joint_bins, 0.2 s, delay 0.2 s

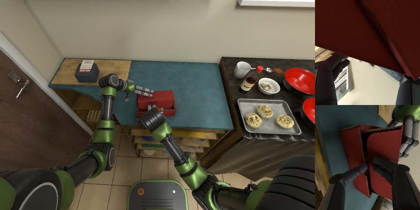R joints -41 1 115 -10 -104 34, 504 29 88, 82 6 -56, 56 4 83, 11, tips 0 -9 140, 12 20 146, -12 20 146. L joints 1 19 86 32 -79 -117, 624 51 97, -1 -92 -40, 65 30 -69, 82, tips 0 49 146, 12 -50 147, -12 -50 147. Torso joints 646. Base. Head 0 57. Camera 101 0 778, 54 0 -84, 0 -100 0

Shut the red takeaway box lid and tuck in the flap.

117 115 138 117 140 137 59 128 133 127 128 128 128 128 128 128 127 119 137 129 144 117 163 128 128 128 128 128 128 128 128 128 128 128 128 128 128 128
